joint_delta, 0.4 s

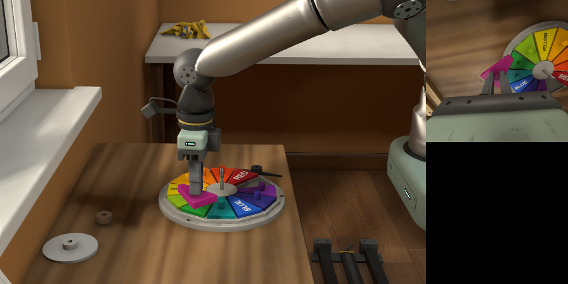R joints -57 53 -58 97 51 61 -11, 557 177 101, 0 1 -100, -12 -99 -1, 13. Torso joints 495. Base. Camera 500 1226 603, 2 -93 -37, -100 -3 0

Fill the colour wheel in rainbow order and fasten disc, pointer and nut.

R524341524686392385068487 B500500500
